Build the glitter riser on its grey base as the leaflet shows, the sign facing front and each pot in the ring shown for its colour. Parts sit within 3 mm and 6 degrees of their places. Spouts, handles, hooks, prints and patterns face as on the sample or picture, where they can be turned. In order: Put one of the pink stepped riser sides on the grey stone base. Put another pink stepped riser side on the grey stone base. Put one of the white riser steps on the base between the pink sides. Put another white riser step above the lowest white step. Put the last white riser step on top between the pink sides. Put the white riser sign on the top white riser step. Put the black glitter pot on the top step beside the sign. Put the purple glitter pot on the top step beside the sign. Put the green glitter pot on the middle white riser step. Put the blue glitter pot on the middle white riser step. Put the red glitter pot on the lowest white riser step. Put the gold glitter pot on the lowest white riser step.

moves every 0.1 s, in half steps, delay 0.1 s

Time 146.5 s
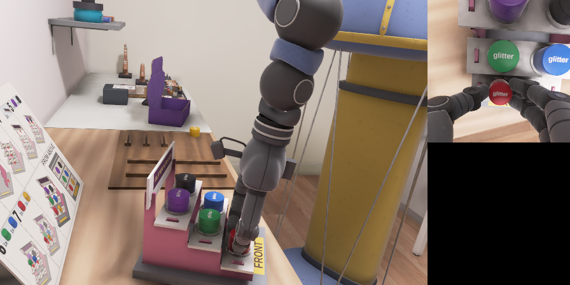C519 R520584373488599502512499599028t500474676i515525678m485526678e500439457

hold
hold
Rt500507498i500494498m500492498
Rt500502500i500498500m500497500
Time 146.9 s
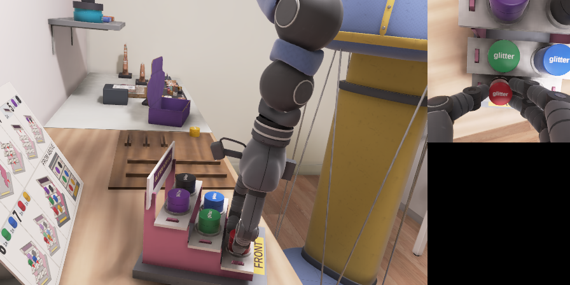C519 R520584373488599503512499599028t500474676i515525677m485526678e500439457

Rt500499500i500501500m500501500
Rt500498500i500503500m500502500
Rt500497500i500504500m500504500
Ri500504500
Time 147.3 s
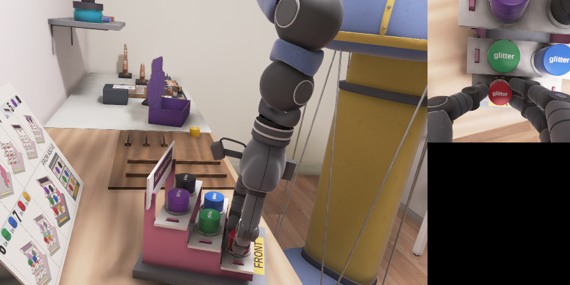C519 R520584373488599502512499599032t500472677i515526678m485528678e500439457

Rt500498500i500502500m500503500
Rt500498500i500501500
R504494501t500498500i500501500
R504480501
R503462503t500497500i500503500m500501500
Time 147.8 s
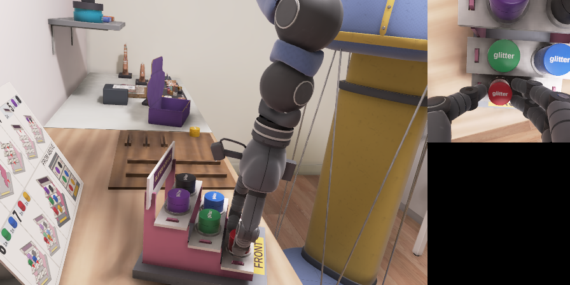C519 R520585373488599502512499599038t500469677i515529678m485531678e500439457

R499434513499506502500t500498500
R496416529497516500500
R490424566497532497500e438456552
R485450602495550496500e419474580
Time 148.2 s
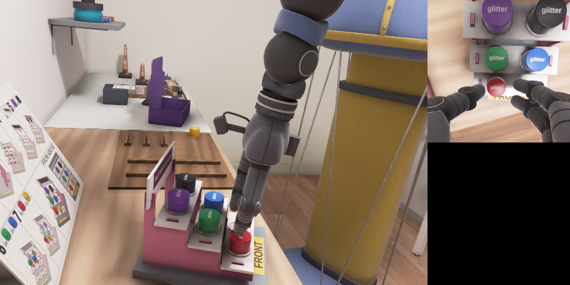C519 R520572376487599502517501599042t500467677i515532678m485531678e495431461

R480478623494562495500
R479498628494564495500
R480510629497566495500
R483512629497566495500
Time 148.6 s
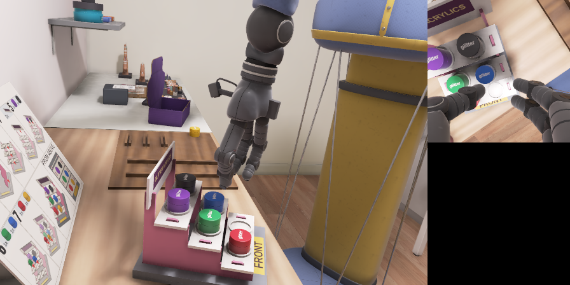C519 R516567400491600501555504584042t500467677i515532678m485532678e476429481

R484514627498564496500e437528605
R483512629498566496500e439528614
R484512627498566496500e445528617
R481514627498564496500e450530624
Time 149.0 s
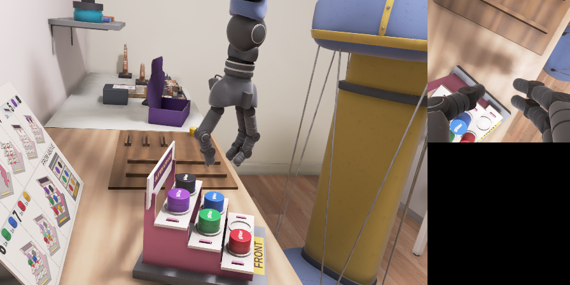C519 R512569427495600502587504548042t500467677i515532678m485532678e462434504

R483512626500564494500e457524625
R483512626500564494500e464520626
R483512626501564496500
R483512626501564496500
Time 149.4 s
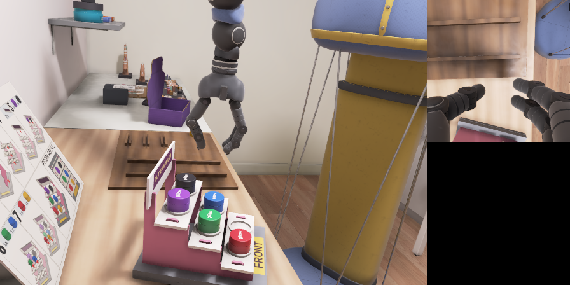C519 R508572454499600502600501502043t500467677i515532678m485532678e452439531

R481512627501564496500
R483512629501564496500e490512645
R483512629502564494500e497506649
R484512624502564494500e505504648
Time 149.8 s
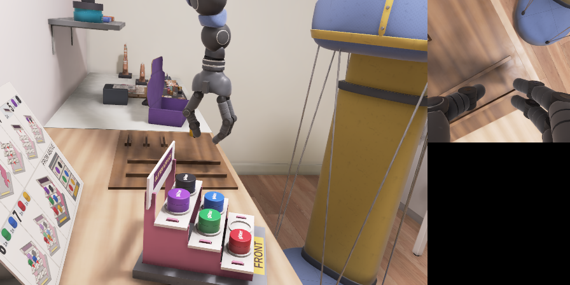C519 R504575482502600502590499456043t500467677i515532678m485532678e448443561

R483512626504566495500e513502652
R483512626505564497500e521502649
R483512629505564497500e530496651
R483512626504564495500
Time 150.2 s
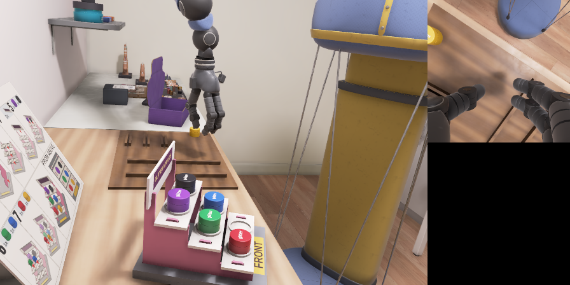C519 R500578509506600502559498419043t500467677i515532678m485532678e451443592

R483512629505564494500
R484514622507560495500
R484516609507554498500
R487516590505546497500
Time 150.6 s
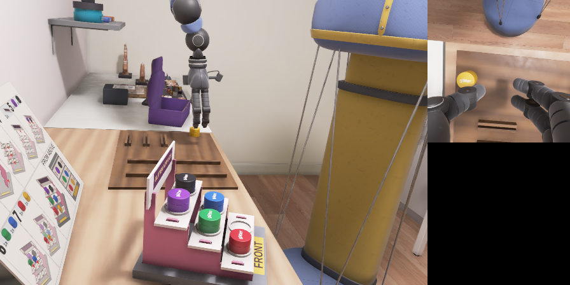C519 R496581536511599502516500401043t500467677i515532678m485532678e460442623

R491516562504532498500
R497516534503518500500
R501508514503508500500
R502500504
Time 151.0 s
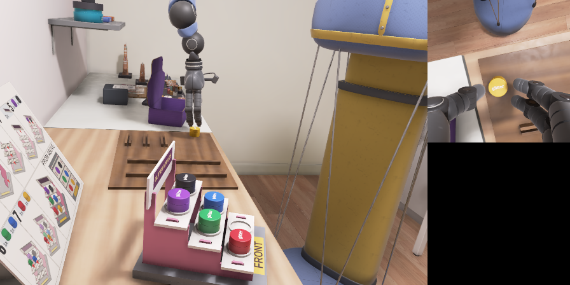C519 R494585550512599502491503400043t500467677i515532678m485532678e467440637

hold
hold
R503512500e497502495
R503528500e494506492
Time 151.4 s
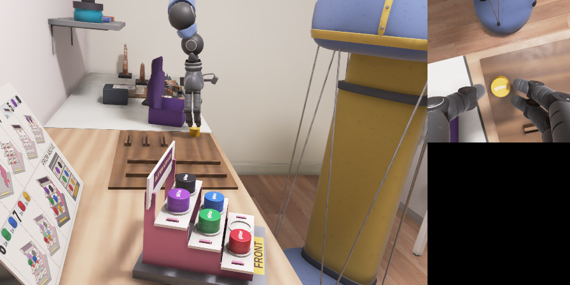C519 R494586551513599502490504401043t500467677i515532678m485532678e467440637

R501532498e493510486
R503528500t500505500i500497501m500495500
R503516500i500496501
Rt500505500i500496500m500494500
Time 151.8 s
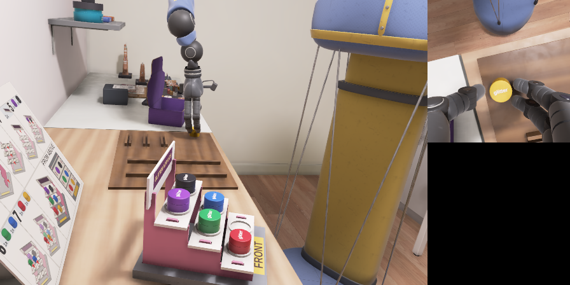C519 R493592551513599503490504401041t500467677i515532678m485531678e465442634

R503498500t500505500i500494500m500494500
Rt500505500i500494500m500494500
Rt500501500m500499500
Rt500502499i500499499m500498499
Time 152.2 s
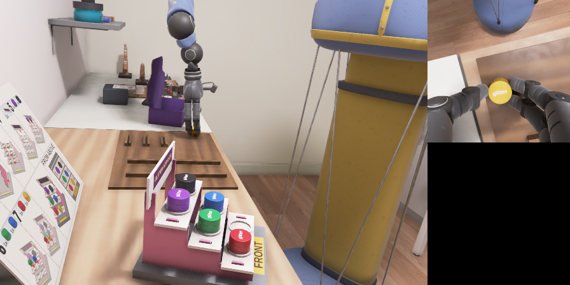C519 R494593551513599502490504401031t500472677i515526679m485526679e465443633

R504496498t500506498i500497498m500495498
R504486493499496502500t500510497i500494498m500492498
R506474481499490502500t500512497i500492498m500491498
R512470452496476502500
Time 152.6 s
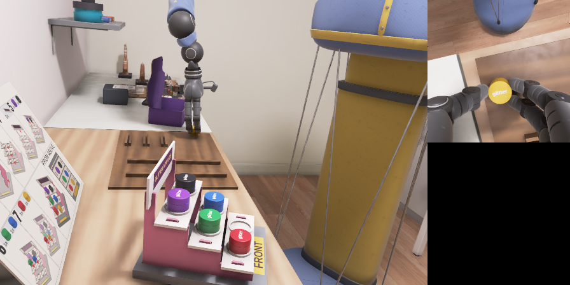C519 R494592550512599502492503400029t500473677i515526678m485525678e465442633

R519472421496460502500m500491497
R523476395496448505500e455514397
R523478379496442505500e451512374
R526478376496438505500e456510363
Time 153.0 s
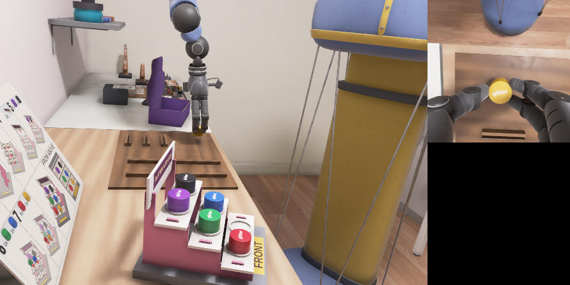C519 R497587532510600502523500403029t500474677i515526678m485525678e459444620

R527478375496438505500e461508365
R527478378496438505500e470506364
R527478378496438505500e477500363
R529476376496438505500
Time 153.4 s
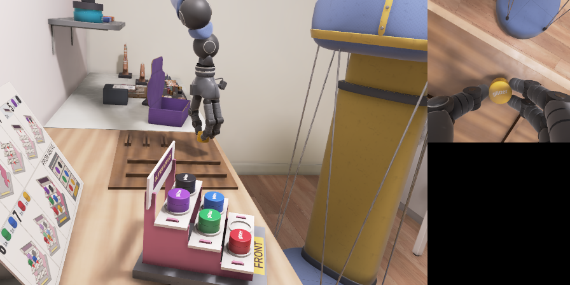C519 R502583506506600503564498423029t500474677i515526678m485525678e450446590

R527478375498438506500
R526478376498438506500
R526478379499440504500e507486365
R528478381499440504500e515482364
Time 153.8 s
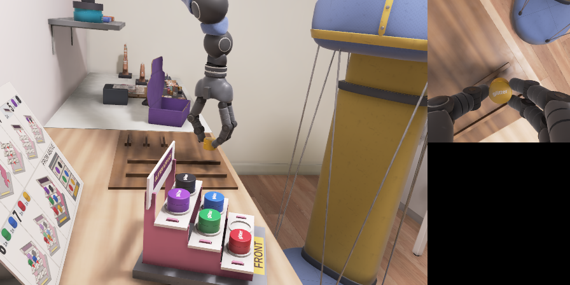C519 R507579479502600502592499460029t500474677i515526678m485525678e449445558

R526478376500438506500e520482368
R527480378500438506500e528484371
R527478378500438506500e533482377
R529478376502438504500e538480381
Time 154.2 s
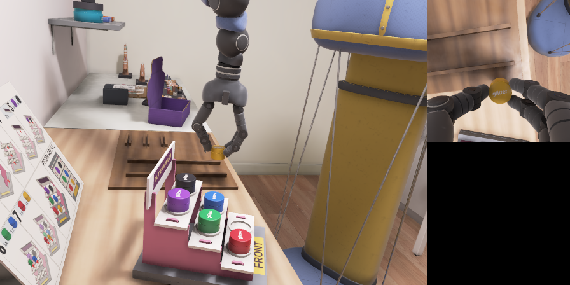C519 R512575453497600503600502504029t500474677i515526678m485525678e453441529

R527478378502438504500e546476381
R526478376503438505500
R527478375503438505500
R527480378503438505500
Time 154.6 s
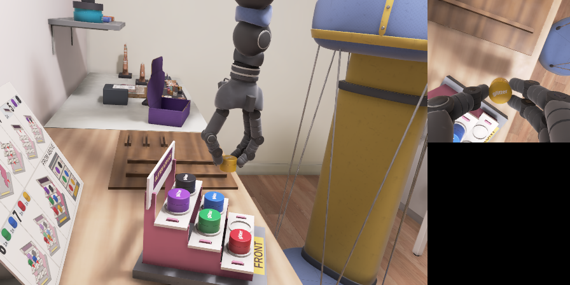C519 R517571426494600503587504549029t500474677i515526678m485525678e463436502

R526482379503438505500
R527494385505440504500e573482396
R523512395505446504500
R519534418502458504500
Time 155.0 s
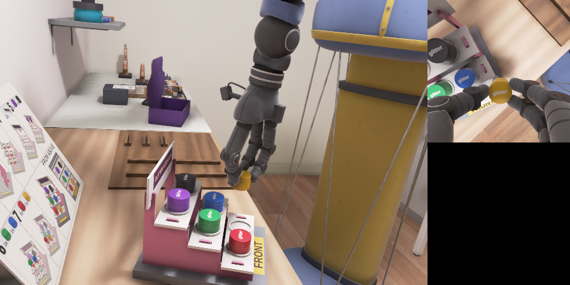C519 R522570401490599503558503582029t500474677i515526678m485525678e477431480

R513548445500472503500
R507550474500486503500
R502534491499496502500
R504518501
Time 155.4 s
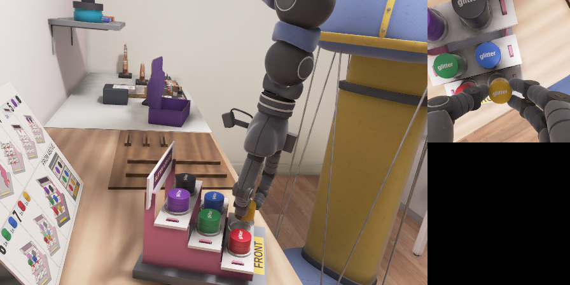C519 R524579390488599503542502591029t500474677i515526678m485525678e488436468

hold
hold
hold
R497504497
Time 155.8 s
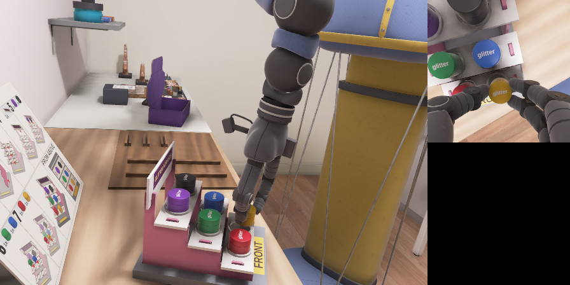C519 R524580390488599502542503591029t500474677i515526678m485525678e488438468

R494512495
R495514496
R500510497
R503508500
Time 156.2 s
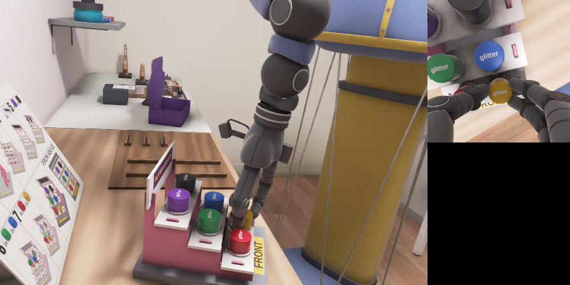C519 R523583389488599502542503591029t500474677i515526678m485525678e489439467

R504506501
hold
R503500500
hold
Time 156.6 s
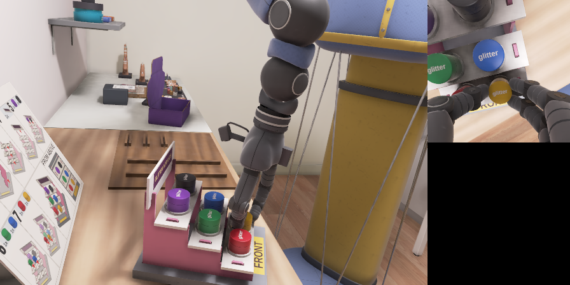C519 R523584389488599502542503591029t500474677i515525678m485525678e489440467

hold
Rt500508497i500494498m500494498
Rt500503499i500498499m500498499
Rt500499500i500501500m500501500
Rt500498500i500502500m500502500
Rt500497500i500503500m500503500
Rt500497500i500503500m500503500
Ri500503500m500503500
Rt500498500i500501500
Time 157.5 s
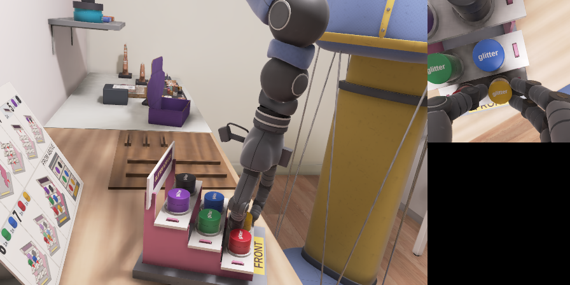C519 R523585389488599502542503591035t500471677i515529678m485528678e489440467

R503494500t500499500
R502482501
R502464504t500496500i500504500m500504500
R497442516t500488500i500512500m500512500
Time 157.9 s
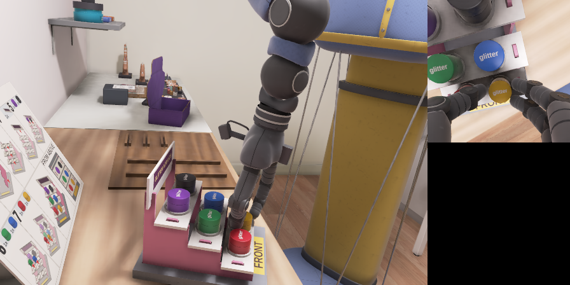C519 R522582389488599502542503591038t500469677i515530678m485530678e489440468

R489428533t500480500i500520500m500520500
R474430563502498501500t500478500i500522500m500522500
R463442590e441450568
R457458606e436460582
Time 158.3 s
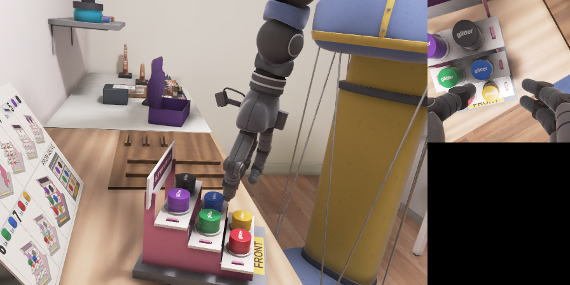C519 R518569399487599502541504591079t500448677i515550678m485550678e481430475

R457468609e436470591
R455474612e437476596
R455474612e440476602
R453470611e447472600
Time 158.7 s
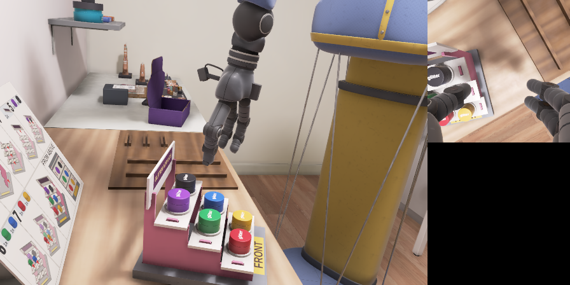C519 R509562423487599502541504591089t500443677i515555678m485555678e468423494

R459480610e451482604
R462476595e461480593
R470484580e468488581
R479486554e480490557
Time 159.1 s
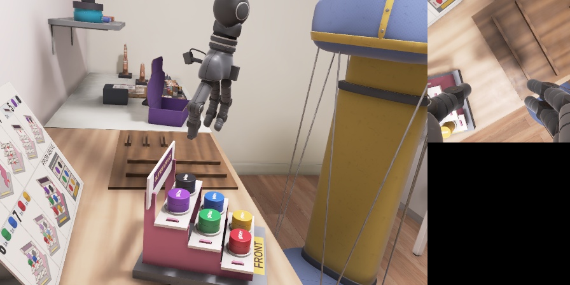C519 R500558444488599502541504591089t500443677i515555678m485555678e457417515

R491498535e487500536
R497498513e494500516
hold
R503498500500500500500
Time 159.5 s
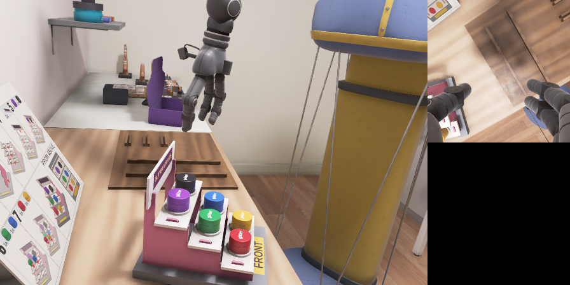C519 R497557451488599502541503591089t500443677i515555678m485555678e454415523

hold
hold
hold
hold
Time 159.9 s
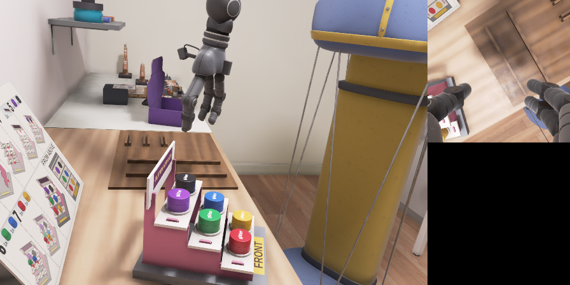C519 R497557451488599502542503591089t500443677i515555678m485555678e454415524

hold
hold
hold
hold
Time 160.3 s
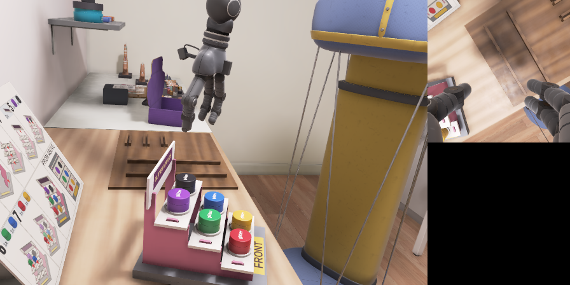C519 R497557451488599502542503591089t500443677i515555678m485555678e454415524

hold
hold
hold
hold
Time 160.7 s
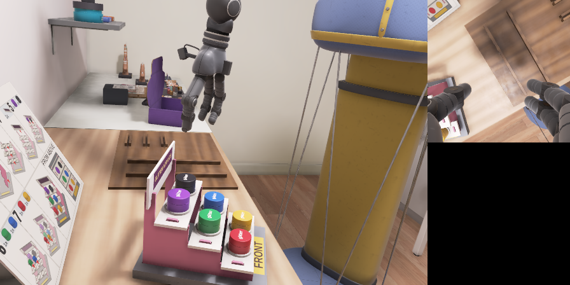C519 R497557451488599502542503591089t500443677i515555678m485555678e454415524

done
